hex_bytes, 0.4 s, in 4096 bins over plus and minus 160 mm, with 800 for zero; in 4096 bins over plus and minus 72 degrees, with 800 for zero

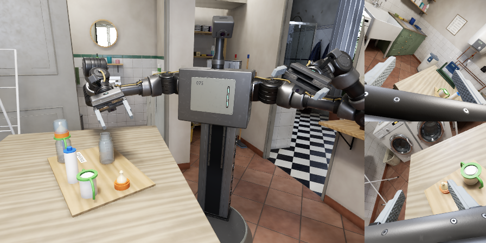R -213 217 715, 48 55 -68, -88 29 -39, 83. L 300 68 587, -68 7 -73, -69 -40 61, 110. Base. Camera 428, 1 29 96, 100 -2 0

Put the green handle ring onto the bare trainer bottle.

852A99A1565577789C4CD800800800800800800000800800800
